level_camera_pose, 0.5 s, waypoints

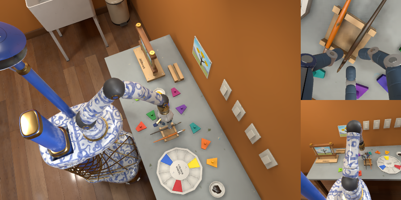R -7 1401 495, 10 98 -18, -35 20 92, 30, tips 0 -23 146, 19 11 146, -20 12 146. Base. Camera 2285, -7 90 43, 100 8 0
R498850374510598482465520592030t500500500i500500500m500500500 B500500500

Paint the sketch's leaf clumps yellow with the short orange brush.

R504850364526596489465520591030t500501500
